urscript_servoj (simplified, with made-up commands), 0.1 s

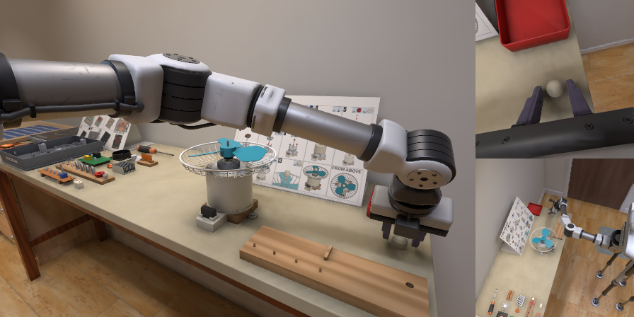R joints -1 89 107 75 118 68 -84, 846 -350 827, 51 0 -86, 0 -100 0, 38. Torso joints 653. Base. Camera 314 -320 1140, 79 52 -32, 54 -84 -3
servoj([-0.0131, 1.5576, 1.8625, 1.3013, 2.0552, 1.1812, -1.4709])
rq_move(167)
set_torso([0.653])
set_base([0.000, 0.000, 0.0000])

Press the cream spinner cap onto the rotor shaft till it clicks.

servoj([-0.0073, 1.5466, 1.8675, 1.2806, 2.0606, 1.1683, -1.4639])
